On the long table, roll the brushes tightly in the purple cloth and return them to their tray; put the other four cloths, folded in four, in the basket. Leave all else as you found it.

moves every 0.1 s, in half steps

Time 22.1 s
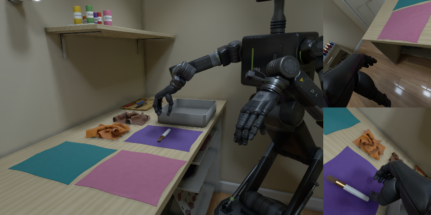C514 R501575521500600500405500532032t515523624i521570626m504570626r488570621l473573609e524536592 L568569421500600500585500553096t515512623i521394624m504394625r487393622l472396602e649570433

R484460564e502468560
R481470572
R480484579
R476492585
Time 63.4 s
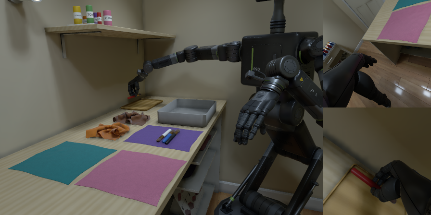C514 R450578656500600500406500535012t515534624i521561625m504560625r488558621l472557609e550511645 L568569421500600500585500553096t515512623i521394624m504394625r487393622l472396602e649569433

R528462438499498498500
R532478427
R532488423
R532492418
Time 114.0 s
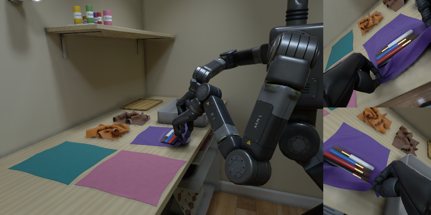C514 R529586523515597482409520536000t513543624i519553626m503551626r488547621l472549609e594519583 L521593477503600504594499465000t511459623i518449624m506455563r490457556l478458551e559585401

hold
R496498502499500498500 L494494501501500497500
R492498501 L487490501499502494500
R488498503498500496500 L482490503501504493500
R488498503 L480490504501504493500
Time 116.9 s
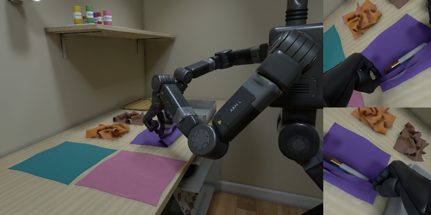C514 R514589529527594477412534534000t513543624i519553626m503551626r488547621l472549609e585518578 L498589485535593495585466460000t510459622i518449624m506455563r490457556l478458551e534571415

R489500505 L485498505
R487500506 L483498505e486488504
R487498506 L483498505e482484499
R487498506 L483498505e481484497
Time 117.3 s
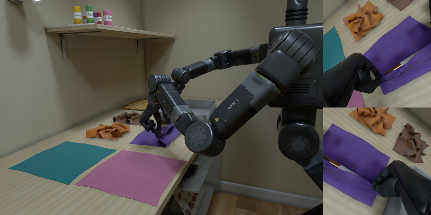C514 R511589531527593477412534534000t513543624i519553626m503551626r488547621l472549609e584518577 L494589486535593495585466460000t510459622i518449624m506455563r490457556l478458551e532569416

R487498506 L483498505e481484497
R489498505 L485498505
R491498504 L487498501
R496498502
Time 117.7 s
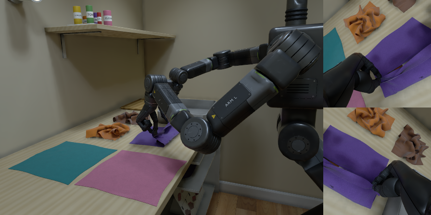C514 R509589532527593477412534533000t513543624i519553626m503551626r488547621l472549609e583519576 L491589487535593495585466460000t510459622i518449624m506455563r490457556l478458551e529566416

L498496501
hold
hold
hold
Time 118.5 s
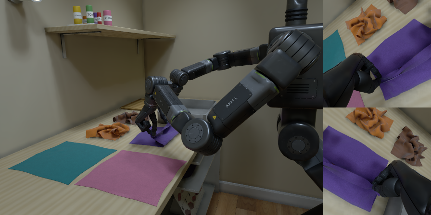C514 R507591532523595479411529534000t513543624i519553626m503551626r488547621l472549609e583519577 L489591488531595497587471459000t510459622i518449624m506455563r490457556l478458551e530567415

R497514503506502513500 L494514501505498511500
R497516503506502513500 L496516500506498513500
R501516502507502512500 L497516499506498515500
R502514499506502513500 L499514498506498513500
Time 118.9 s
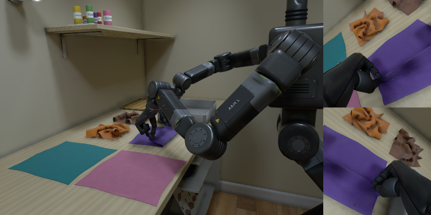C514 R506595533514597483409520537000t513543624i519553626m503551626r488547621l472549609e585522577 L487594488522597501589480460000t510459622i518449624m506455563r490457556l478458551e532570412

R504512498505500511500 L501512497505498511500
R504510498504500509500 L503510497504500509500
R502506499 L504506498503500507500
hold
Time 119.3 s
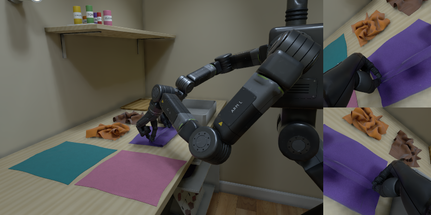C514 R506597533509598485408514537000t513543624i519553626m503551626r488547621l472549609e586524578 L487596488517598504590486460000t510459622i518449624m506455563r490457556l478458551e535572409

R500498500501500502500
hold
hold
hold
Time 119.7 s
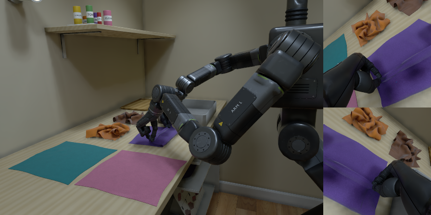C514 R506597533508599485408513537000t513543624i519553626m503551626r488547621l472549609e586524578 L487597488517599504591486460000t510459622i518449624m506455563r490457556l478458551e535572409

Rt504519492i500485494m502495497r500501500l500501500 Lt507479491i503519490r500500501
Rt503507497i501495498m501502499r500507501l499505500 Lt506491496i501508496m500501505r500502503l501502502
Rt502493499i502507500m501508499r500514501l500513500 Lt505504501i499494501m500503507r500503507l500501504
Rt502488500i502510500m500510500r500510500l500515501 Lt505509502i498489502m500501506r500502508l500501505
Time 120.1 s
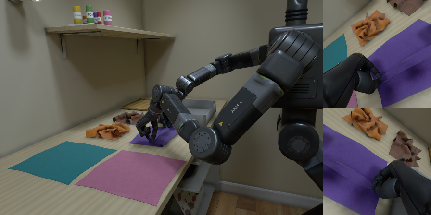C514 R506597533508599485408514537000t514541623i520556626m504557625r487557622l471558609e586524578 L487597488517599504591486460000t512461623i517446624m506457569r490460561l478460554e535572409

Rt502487501i501513500m500509500r500508499l501509500 Lt505510502i497488502m500500503l500501504
Rt500492501i500505499m500504500r500504500l501504500 Li498493501m500501503l500500502
Rt500498500m500501500r500503500l501501499 Lt500502500i499498500m500500502r500500502l500500502
Lm500500502
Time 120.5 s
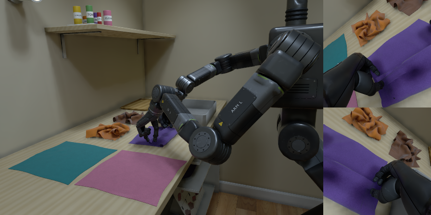C514 R506597533508599485408513537017t515531624i521563625m504563625r487563622l473565609e586524578 L487597488517599504591486460007t515469624i515437625m506457572r490460566l478460558e535572409

Ri500499500 Lm500499502
Ll501500501
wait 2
R498488501 L496488502l500501501
R494476502e496480502 L493478503
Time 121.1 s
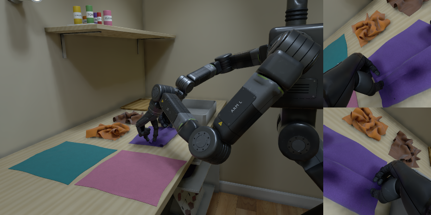C514 R506596534508599485408513537016t515531624i521562625m504563625r487563622l473565609e586524578 L487595488517599504591486460007t515469624i515437625m507457574r490460566l479461559e534572410

R494466501501502502500 L493468505501500502500
R496464495500502504500 L499464503503500503500
R503462488500500509500 L508462503507498506500
R511460484500500511500 L516460502508498509500
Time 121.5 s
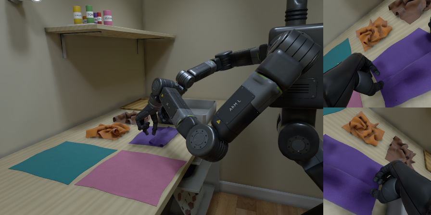C514 R505589533504599485408510538016t515531624i521562625m504563625r487563622l473565609e587520579 L487589489514599507591490460007t515469624i515437625m507457574r490460566l478461560e533570411

R514464481501502513500 L520464502508498509500
R514466481501502513500 L522466501508498509500
R514472481501502513500 L520470500508498508500
R511474484500500511500 L516474502508500508500
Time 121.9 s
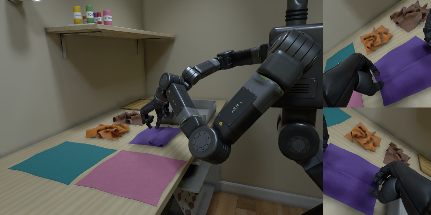C514 R507583530496599486408502539016t515531624i521562625m504563625r487563622l473565609e589519580 L490583490508599512592497461007t515469624i515437625m507457574r490460566l478461560e534572409

R507484491 L509484500
hold
hold
hold
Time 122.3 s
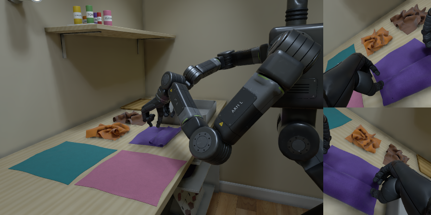C514 R508581529494599485408500539016t515531624i521562625m504563625r487563622l473565609e590519581 L491581490506599514592500460007t515469624i515437625m507457574r490460566l478461560e535572409

L502498499t500501500i500498500m500500501
Lt500510502i500488502m499499511r500501505l501500501
Lt500525503i500474502m498490532r499499525l501502514
Lt500535500i504466499m497462546r497473550l499490538
Lt500533497i504471497m498441537r497440547l493458546
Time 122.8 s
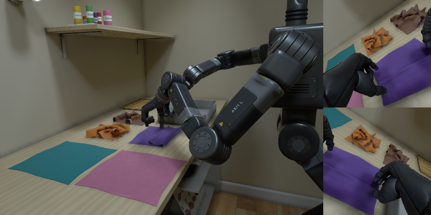C514 R508581529494599485408500539016t515531624i521562625m504563625r487563622l473565609e590519581 L491581490506599514592500460049t515492627i516411627m504445608r489458596l480463578e535572409

Li505483497m500449517r499442527l492438527
Lm501477502r500461504l495450505
Lm500491499r500484498l499474493
Ll500490495
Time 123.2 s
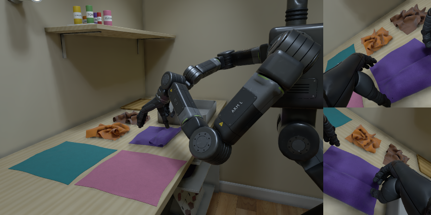C514 R508581529494599485408500539016t515531624i521562625m504563625r487563622l473565609e590519581 L491581490506599514592500460096t515512623i521394624m504398625r488398623l472402606e535572409

hold
R503498497t500497500i500503500m500503500r500503500l500503500 Lt500493502i500502501m500503500r500502500l500501501
R505500496t500491500i500509500m500508500r500509500l500509500 L506500498i500505501m500505500r500505500
R506502493498500501500t500486500i500514500m500513500r500510500l500513500 L508502499502500499500t500494501m500505500r500505500
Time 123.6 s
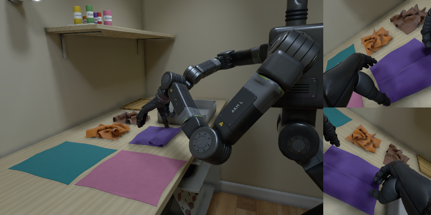C514 R508581528494599485408500539020t515530624i521564625m504564625r487564622l473567609e590519581 L491581490506599514592500460096t515509624i521396625m504396625r487395622l472400604e535572409

R508504492t500483500i500516500m500515500r500516500l500516500 L512504497t500498500m500501500r500505500
R509502492498498501500t500483500i500517500m500516500r500517500l500517500 L513502499502502499500t500491501i500505501m500502500
R509504492t500482500i500517500m500518500r500519500l500515498 L513502499502502499500t500499500i500501500m500501500
R509504490498498501500t500483500i500515500m500518500r500518500l500513496 L513504499502502499500t500493501i500504501m500504500
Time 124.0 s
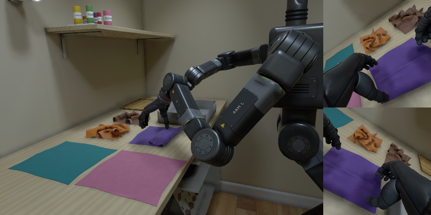C514 R509582527494599484408500538065t515507624i521588626m504587625r487587622l472591609e591520581 L494582490507599515591500460085t515501625i521402626m504400625r487401622l472401605e536573408

R509504490498498501500i500511500m500512500l500508497 L514506496502502499500t500504499i500499499m500502500
R509504490498498501500 L514504498502502499500
R510504489498498501500 L514504498504502498500
R510506489496498502500 L514506498
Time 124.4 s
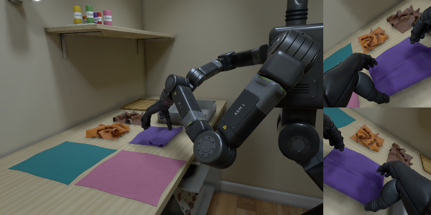C514 R511584525493598483407500537088t515495624i521599625m504598625r487599622l472598605e591521581 L496583490508598517591500458088t515504624i521402625m504402625r487401622l472401605e538574407

R510506489e503500503 L516506497502502499500
R512506488498498501500 L517506499502502499500
R512504486498498501500 L517506499504502498500
R512506488498498501500 L516506497504502498500
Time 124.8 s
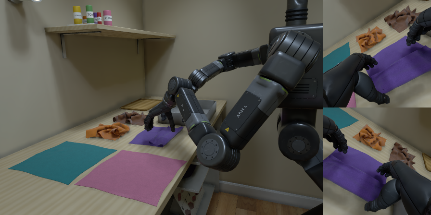C514 R513585523493598481407500536088t515495624i521599625m504598625r487599622l472599605e592522581 L499585490509598518590500457088t515505624i521401625m504402625r487401622l472401605e540576405

R512506488496496502500 L518506497
R512506488 L517506499502504499500
R512506488498498501500 L517506499502504499500
R510506489498498501500 L516506497504502498500
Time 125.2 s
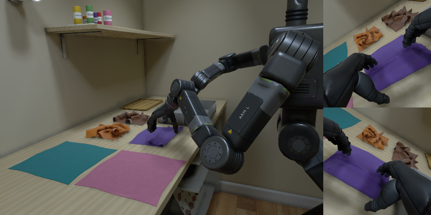C514 R515587520493597479406500534088t515495624i521599625m504598625r487599622l472599605e593524582 L503587490510598520589500455088t515505624i521401625m504402625r487401622l472401605e542577404

R510506489498498501500 L516504497504502498500
R510504489498498501500 L514504498
R510504489498498501500 L514504498502502499500
R509504492498498501500 L514504498502502499500
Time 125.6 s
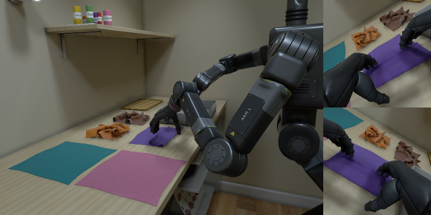C514 R517588518492597477405500532088t515495624i521599625m504598625r487599622l472599605e593525582 L505588490511597521589500454088t515505624i521401625m504402625r487401622l472401605e544578402

R508504492498498501500 L513504499
R508504492498498501500 L513504499502502499500
R507504491 L511504500
R508504492498500501500 L511504500502502499500
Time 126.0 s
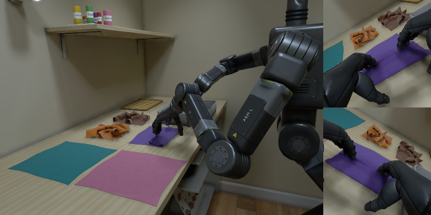C514 R518589517492597476405500531088t515495624i521599625m504598625r487599622l472599605e594526582 L508589490512597522588500453088t515505624i521401625m504402625r487401622l472401605e546579401

R506500493 L508502499
hold
hold
hold
R500502500 L499502498
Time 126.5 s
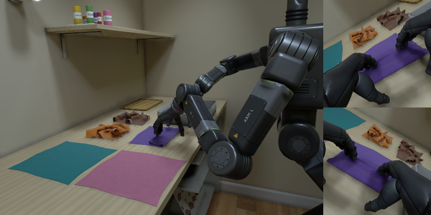C514 R519590516492597475405500531088t515495624i521599625m504598625r487599622l472599605e594527582 L509590490512597523588500453088t515505624i521401625m504402625r487401622l472401605e546580401

R500506500 L499506498
R500508500 L500508500
R497508499 L500508500
R498508501 L502510499
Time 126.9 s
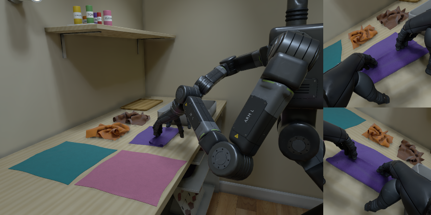C514 R518591516492597475405500531088t515495624i521599625m504598625r487599622l472599605e594528581 L508591490512597523588500453088t515505624i521401625m504402625r487401622l472401605e547580400

R498510501 L501510497
R498508501 L498510501
R496508500 L494508502
R493504503 L491504504e493496499
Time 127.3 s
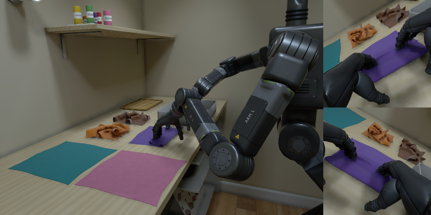C514 R518594517492597475405500531088t515495624i521599625m504598625r487599622l472599605e594529581 L508594491512597522588500453088t515505624i521401625m504402625r487401622l472401605e548580400

R489500505 L489498505
R487498506 L487498506
R488498503e493492499 L487498506
R489500505 L486500504
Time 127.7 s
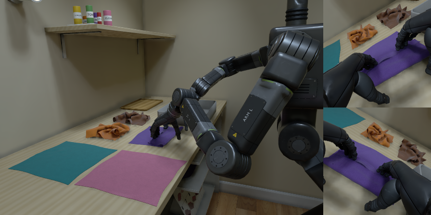C514 R515594518492597475405500531088t515495624i521599625m504598625r487599622l472599605e593528581 L505594492512597522588500453088t515505624i521401625m504402625r487401622l472401605e546579401

R489502505 L486502504
R491504504 L489504505
R492504501 L489502505
R493504503 L491504504
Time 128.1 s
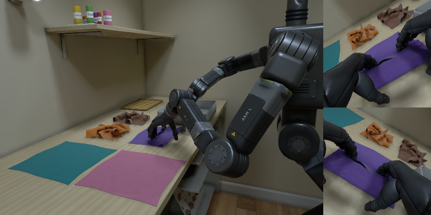C514 R513595519492597475405500531088t515495624i521599625m504598625r487599622l472599605e592528580 L502595493512597522588500453088t515505624i521401625m504402625r487401622l472401605e545579402

R493506503 L493504503
R494506502 L494504502
R494504502 L494504502
R494504502 L494506502
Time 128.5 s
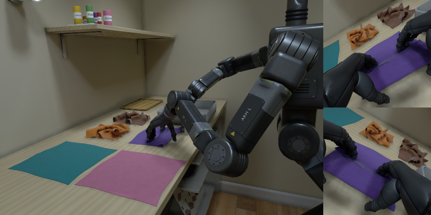C514 R511597520492597475405500531088t515495624i521599625m504598625r487599622l472599605e592529580 L501597494512597523588500453088t515505624i521401625m504402625r487401622l472401605e544579403

R496502500 L494504502
R497500499
hold
R502498499
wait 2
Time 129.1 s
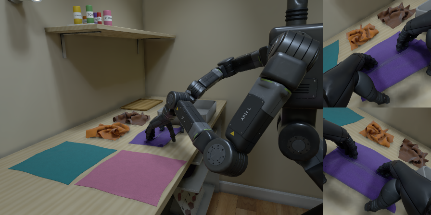C514 R511597520492597475405500531088t515495624i521599625m504598625r487599622l472599605e591529579 L500597494512597523588500453088t515505624i521401625m504402625r487401622l472401605e544578403

hold
Rt500504500i500498500m500497500r500498500 Lt500497500i500505500m500503500r500503500
Rt500509500i500492500m500492500r500492500l500496502 Lt500491500i500510500m500509500r500509500l500504502
Rt500512500i500489500m500488500r500489500l500492503 Lt500488500i500514500m500512500r500512500l500507503
Rt500512500i500489500m500488500r500489500l500492503 Lt500488500i500514500m500512500r500512500l500508503
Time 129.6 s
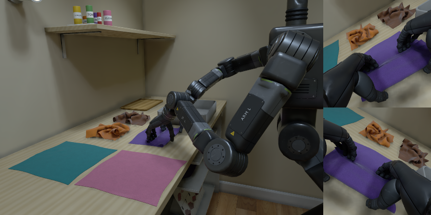C514 R511597520492597475405500531068t515505624i521589626m504589625r487590622l472593608e591529579 L500597494512597523588500453067t515495624i521414625m504412625r487412622l472406608e544579403

Rt500512500i500489500m500488500r500488500l500492502 Lt500488500i500513500m500512500r500512500l500509502
Rt500511500i500489500m500488500r500488500l500489501 Lt500489500i500513500m500512500r500512500l500511501
Rt500511500i500489500m500488500r500488500l500486500 Lt500490500i500511500m500512500r500512500l500513500
Rt500505500i500489500m500488500r500489500l500488500 L504500498t500503500i500505500m500505500r500505500l500512500
